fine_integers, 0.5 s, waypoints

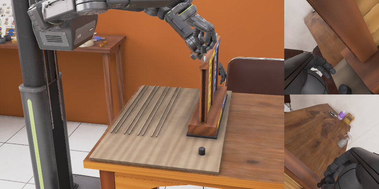R 632 -142 1104, 1 0 -100, 100 1 1, 13, tips 12 24 105, 20 48 106, 5 52 105, -9 36 47, -18 35 43. L 622 270 832, -1 0 -100, -100 -1 1, 46, tips 12 -10 105, 20 -68 105, 5 -69 105, -8 -34 56, -18 -33 50. Base. Camera 828 -1475 1479, -28 88 -38, 96 29 -3
63191,-14193,110427,21977,22276,131,1312,1185,2403,10461,1970,4791,10592,503,5160,10486,-879,3561,4711,-1819,3526,4289,62180,27001,83153,22261,-22122,-72,4637,1225,-953,10460,2003,-6848,10541,520,-6852,10490,-822,-3379,5559,-1798,-3289,4964,0,0,0

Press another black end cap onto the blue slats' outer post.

63447,-14184,109859,22354,22429,897,0,1536,4261,9871,1784,3662,10168,485,4402,10177,-898,3579,4693,-1780,3527,4278,62084,27037,81078,22226,-22144,-89,3528,1229,-1563,10461,2003,-6201,10543,519,-6253,10492,-832,-3363,5519,-1753,-3303,4913,1,2,2
